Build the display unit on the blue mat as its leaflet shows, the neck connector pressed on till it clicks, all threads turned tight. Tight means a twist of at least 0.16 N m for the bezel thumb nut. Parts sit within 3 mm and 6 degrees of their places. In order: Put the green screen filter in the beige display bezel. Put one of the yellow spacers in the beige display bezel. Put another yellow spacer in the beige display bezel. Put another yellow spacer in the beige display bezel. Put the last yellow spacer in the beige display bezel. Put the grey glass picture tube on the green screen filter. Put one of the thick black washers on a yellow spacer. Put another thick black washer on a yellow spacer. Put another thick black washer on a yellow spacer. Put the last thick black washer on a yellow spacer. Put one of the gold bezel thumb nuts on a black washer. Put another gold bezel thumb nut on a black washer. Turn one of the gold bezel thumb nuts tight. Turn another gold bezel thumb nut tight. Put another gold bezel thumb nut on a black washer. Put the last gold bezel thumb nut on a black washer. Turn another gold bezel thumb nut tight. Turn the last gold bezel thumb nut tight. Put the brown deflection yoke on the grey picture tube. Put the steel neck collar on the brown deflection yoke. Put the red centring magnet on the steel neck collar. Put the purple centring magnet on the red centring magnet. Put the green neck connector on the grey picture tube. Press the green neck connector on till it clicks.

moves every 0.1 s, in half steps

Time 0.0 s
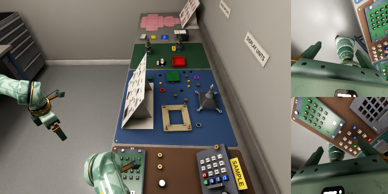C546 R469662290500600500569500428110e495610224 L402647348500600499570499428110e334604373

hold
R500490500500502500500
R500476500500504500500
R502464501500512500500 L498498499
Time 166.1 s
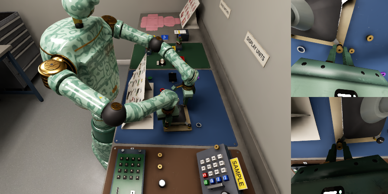C546 R520702387499600499599501513020e465624348 L553702429500600500501500600020e511630486

R498500500500604500500 L500498500498598500500
R498500500500602500500e496510500 L500498500500598500500e500500502
R498500500500600500500 L500498500500596500500
R498500500500582500500 L500498500500576500500
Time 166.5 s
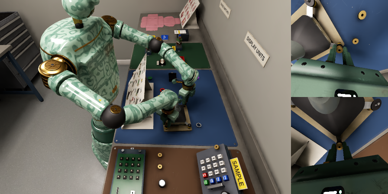C546 R520702387499600500574500432020e464627348 L553702429499600499574501567020e511631486

R498500500500560500508 L500498500500556500508
R498500500500530500500 L500498500500530498500
R500498500500510500500
hold
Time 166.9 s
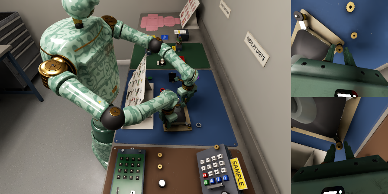C546 R520702387499600499551500414028e463629347 L553701429500600500590500545028e511631487

hold
hold
R498498502500454500500 L498500500500458500500
R498498502500412500500 L498500500500416500500
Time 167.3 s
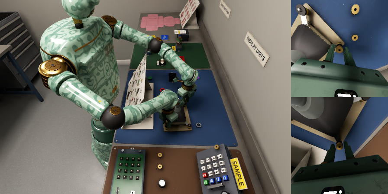C546 R520702387499600499570500429028e463628348 L553702429500600500577500563028e511631487

R500498500500398500500 L498498500500404500500e502488500
R500500500500396500500 L500498502500402500500
R500500500500396500500 L500498502500402500500
R498500500500398500500 L498498500500402500500
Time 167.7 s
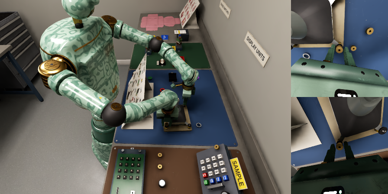C546 R520703387499600499600501500028e465624348 L553702429500600500514500599028e511630486

R500498500500396500500 L498498500500402500500
R500498500500396500500 L500500500500404500500
R500498500500396500500 L500500500500402500500e502488500
R498498500500398500500 L498498500500402500500
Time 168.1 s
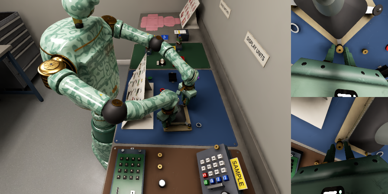C546 R520702387500600499571501571028e466620348 L554702429500600499443501582028e512629486

R498498500500396500500 L498498502500400500500
R498500502500396502500 L498498502500402500500
R500500502500398500500 L500500500500404500500
R500498500500396500500 L500500500500402500500
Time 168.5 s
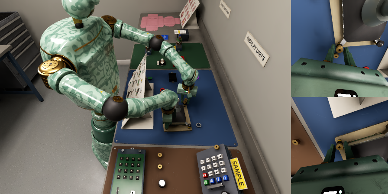C546 R520702387499600499510501600028e467617349 L554702429500600499405500531028e512628487

R498498500500394500500 L498498500500400500500e504488496
R498498500500400500500 L498498500502406500500
R500498500500418500500 L498498500500422500500
R500500500500442502490 L498500500500444500490
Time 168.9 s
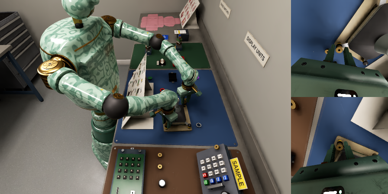C546 R520702387500600499437500578024e468615350 L553701429500600499409500458028e513626486

R500498500500470500500 L500500502500470500500
R500498500500490500500
hold
R500498500500508500500 L498498500500508500500
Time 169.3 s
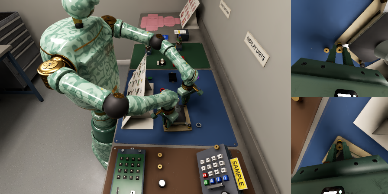C546 R520702387499600499431500572020e468614350 L554702429500600499413500451020e513626486

R500498500500544500500 L498498500500542500500
R500498500500584498500 L498498500500580500500
R500498500500602498500 L500498500500596500500
R500500500500604500500 L500498500500598500500
